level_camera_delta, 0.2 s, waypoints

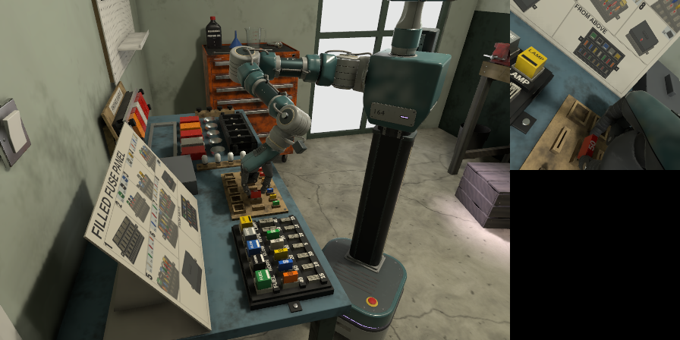R 1 504 743, -1 100 0, -97 -1 -23, 12, tips 15 27 124, 15 66 125, 6 44 71, -10 41 63, -21 40 57. Camera 556, 0 51 86, 100 0 0

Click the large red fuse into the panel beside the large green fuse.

R502473491500500500488t502521493i503480494m500500497r500500498l500500498
